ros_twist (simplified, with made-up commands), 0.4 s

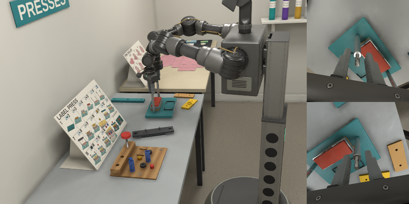R 649 -212 954, 0 0 -100, -11 -99 0, 29. L 605 -15 957, 0 0 -100, 77 -64 0, 28. Base. Camera -193 1670 1759, 39 -82 -43, -92 -38 -9

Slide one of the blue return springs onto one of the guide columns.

right_twist: {linear: {x: -0.039, y: -0.045, z: 0.145}, angular: {x: 0.00, y: -0.01, z: 0.08}}
right_gripper: {position: 0.029}
left_twist: {linear: {x: -0.031, y: 0.063, z: 0.135}, angular: {x: 0.00, y: 0.00, z: 0.18}}
left_gripper: {position: 0.028}
cmd_vel: {linear: {x: 0.000, y: 0.000}, angular: {z: 0.000}}
